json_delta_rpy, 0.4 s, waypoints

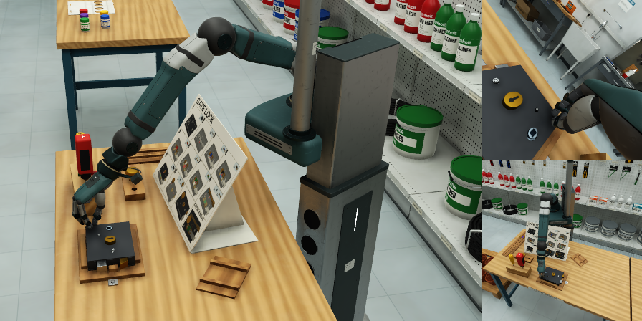R 209 667 62, 0 2 -100, 24 97 2, 0, tips 15 38 125, 24 53 126, 6 54 125. Base. Camera -1122 1404 1080, 63 -61 -48, -68 -73 3

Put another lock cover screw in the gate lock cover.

{"arm": {"position": {"x": 0.6, "y": -0.8, "z": -2.3}, "thumb": {"thumb_x": 0.9, "thumb_y": 3.4, "thumb_z": -0.8}, "index": {"index_x": -0.7, "index_y": -2.2, "index_z": -0.9}, "middle": {"middle_x": 0.0, "middle_y": -1.4, "middle_z": -0.8}}, "base": {"forward": -0.1, "left": 0.0, "turn_left": 0.0}}
